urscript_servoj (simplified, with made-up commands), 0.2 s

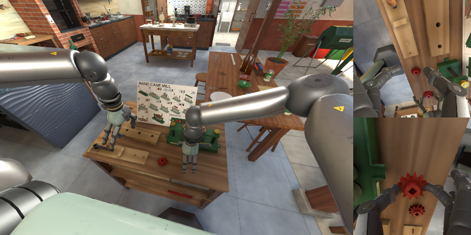R joints 101 5 -117 104 -61 4 -3, 432 21 76, 0 2 -100, -98 -20 -1, 43, tips 0 -31 144, 23 78 145, 0 30 146, -23 81 144. L joints 134 62 -127 128 -80 16 -49, 417 318 235, 1 -1 -100, 94 -35 2, 41, tips 0 31 144, 23 -102 129, 0 -29 146, -23 -102 129. Torso joints 748. Base. Camera 133 19 676, 68 15 -72, 22 -98 0
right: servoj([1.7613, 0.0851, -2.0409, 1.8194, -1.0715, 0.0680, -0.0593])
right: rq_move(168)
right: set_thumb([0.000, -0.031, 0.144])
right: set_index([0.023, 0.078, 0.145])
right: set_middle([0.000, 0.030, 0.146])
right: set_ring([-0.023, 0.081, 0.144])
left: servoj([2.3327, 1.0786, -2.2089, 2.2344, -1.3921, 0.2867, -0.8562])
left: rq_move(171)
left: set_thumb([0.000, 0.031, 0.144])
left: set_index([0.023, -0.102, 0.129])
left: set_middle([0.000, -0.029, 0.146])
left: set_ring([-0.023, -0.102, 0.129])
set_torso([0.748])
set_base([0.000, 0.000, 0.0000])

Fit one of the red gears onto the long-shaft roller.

right: servoj([1.8528, 0.0843, -2.0166, 1.7671, -1.0898, 0.1911, -0.2392])
right: rq_move(198)
right: set_thumb([0.000, -0.011, 0.139])
right: set_index([0.023, 0.077, 0.145])
right: set_middle([0.000, 0.002, 0.137])
right: set_ring([-0.023, 0.078, 0.145])
left: set_thumb([0.000, 0.032, 0.144])
left: set_index([0.023, -0.102, 0.130])
left: set_ring([-0.023, -0.102, 0.130])
set_base([0.000, 0.000, 0.0001])
